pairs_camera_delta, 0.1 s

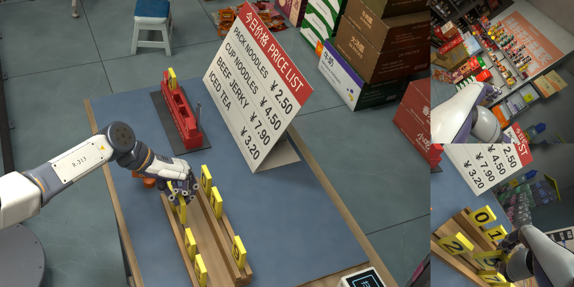R -81 128 1131, 19 87 46, 94 -30 18, 7, tips 15 36 124, 23 57 125, 7 58 125, -10 41 57, -22 40 52. L -435 -452 1308, 99 6 -14, -14 76 -64, 96, tips 15 12 123, 21 -106 124, 4 -106 125, -13 -107 122, -28 -104 102. Camera 1069, 5 -67 -74

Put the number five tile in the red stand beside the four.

R: position x=+2 y=-44 z=-25 grip=-7 thumb thumb_x=+2 thumb_y=+21 thumb_z=-8 index index_x=-2 index_y=-10 index_z=-4 middle middle_x=-1 middle_y=-10 middle_z=-5 ring ring_x=+0 ring_y=+1 ring_z=-1 little little_x=+0 little_y=+0 little_z=+0 | L: position x=+0 y=+0 z=+0
